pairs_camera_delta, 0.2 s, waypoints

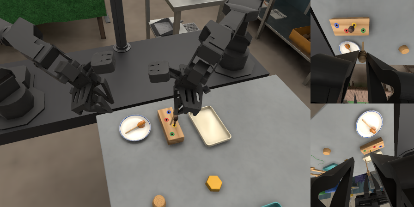R -122 5 600, 55 52 66, -4 -77 64, 31. L 58 18 616, -29 62 73, -1 76 -65, 14. Camera 647, 1 -65 -76

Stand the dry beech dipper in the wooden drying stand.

R: position x=-8 y=-4 z=+2 rotation rx=-0.1 ry=-2.1 rz=+1.5 | L: position x=-1 y=+11 z=+18 rotation rx=+0.8 ry=+5.5 rz=-3.0 grip=-10
